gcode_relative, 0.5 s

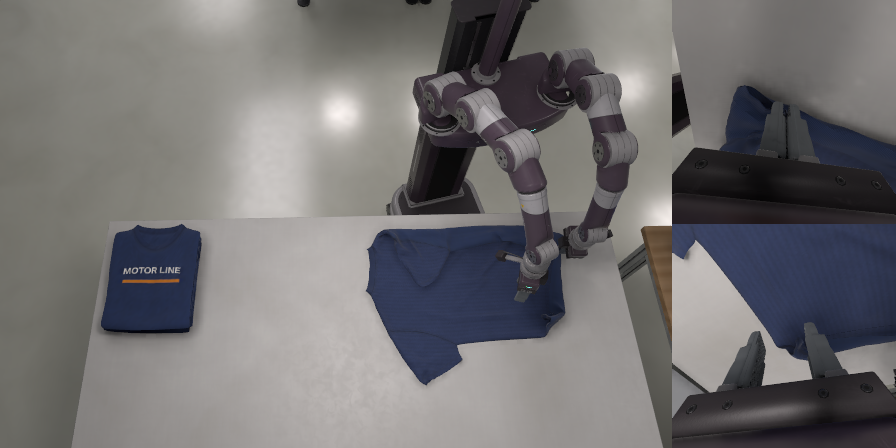R 580 -87 178, 13 0 -99, -86 50 -12, 47. L 450 155 38, -17 5 -98, 96 -24 -18, 6. Base. Camera 965 -724 1732, -42 10 -90, 24 97 -1

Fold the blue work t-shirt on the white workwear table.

T1 G91 G1 X0.0 Y-0.4 Z0.0
T2 G91 G1 X-13.1 Y-46.8 Z0.1 A-0.2 B0.1 C-5.1 S4.9
M100 (base) 24.0 9.9 4.9
